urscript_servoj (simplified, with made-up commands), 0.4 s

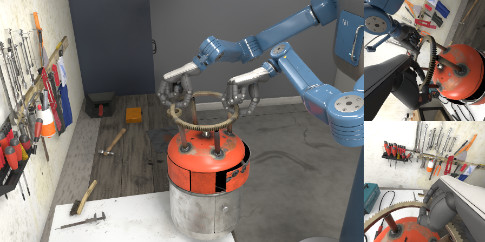R joints 54 20 -56 94 19 -81 85, 872 1 590, 19 33 -93, 92 -40 5, 5, tips 25 46 155, 26 80 157, 9 64 89, -15 61 79, -31 59 73. L joints 65 37 -84 131 16 -100 53, 641 107 592, 29 39 -87, -92 38 -13, 3, tips 26 -49 154, 28 -83 157, 9 -64 89, -14 -61 79, -31 -59 72. Torso joints 839. Camera 966 1280 1218, -9 -88 -47, -99 11 -3
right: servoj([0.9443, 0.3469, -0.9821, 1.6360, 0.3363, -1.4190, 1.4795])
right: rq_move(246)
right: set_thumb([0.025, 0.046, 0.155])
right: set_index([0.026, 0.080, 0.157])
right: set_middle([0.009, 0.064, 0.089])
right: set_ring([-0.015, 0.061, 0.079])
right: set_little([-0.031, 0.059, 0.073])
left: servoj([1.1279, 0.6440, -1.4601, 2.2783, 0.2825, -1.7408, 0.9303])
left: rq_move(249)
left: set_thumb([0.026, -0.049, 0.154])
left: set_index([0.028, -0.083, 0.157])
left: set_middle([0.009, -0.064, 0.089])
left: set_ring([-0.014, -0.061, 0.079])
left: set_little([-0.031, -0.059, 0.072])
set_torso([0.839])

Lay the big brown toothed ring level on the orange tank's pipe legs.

right: servoj([0.9361, 0.3473, -0.9861, 1.6271, 0.3306, -1.4019, 1.4797])
right: rq_move(255)
right: set_thumb([0.027, 0.065, 0.145])
right: set_index([0.030, 0.062, 0.146])
right: set_middle([0.009, 0.063, 0.089])
right: set_ring([-0.015, 0.062, 0.079])
right: set_little([-0.030, 0.059, 0.073])
left: servoj([1.1136, 0.6474, -1.4675, 2.2705, 0.2630, -1.7212, 0.9340])
left: rq_move(255)
left: set_thumb([0.028, -0.067, 0.146])
left: set_index([0.029, -0.066, 0.147])
left: set_ring([-0.015, -0.061, 0.079])
left: set_little([-0.030, -0.059, 0.073])
set_torso([0.840])
